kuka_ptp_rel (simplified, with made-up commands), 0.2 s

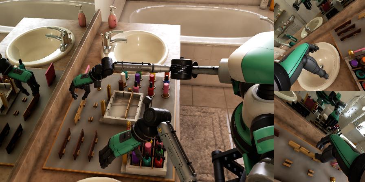R joints 82 21 -52 48 40 -55 21, 788 -210 90, 19 0 -98, 98 1 19, 20, tips 15 29 124, 24 64 126, 6 64 125, -10 40 66, -21 39 60. L joints 103 59 -74 118 66 -92 65, 517 200 206, 0 0 -100, -98 -17 0, 96, tips 15 12 123, 21 -106 124, 4 -106 125, -13 -107 122, -28 -104 102. Torso joints 211. Base. Camera 393 776 972, 10 -76 -64, -99 -12 -1

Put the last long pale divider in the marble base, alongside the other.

R: PTP_REL {A1 -1.94, A2 -0.20, A3 -0.07, A4 -0.71, A5 -0.72, A6 2.30, A7 0.19}
R: GRIP(16.0)
R: SET_thumb({thumb_x -0.1, thumb_y 2.2, thumb_z -0.6})
R: SET_index({index_x 0.0, index_y -3.8, index_z -1.0})
R: SET_middle({middle_x 0.0, middle_y -3.2, middle_z -0.1})
L: PTP_REL {A1 -0.01, A2 -0.06, A3 -0.02, A4 -0.08, A5 -0.02, A6 0.01, A7 -0.02}
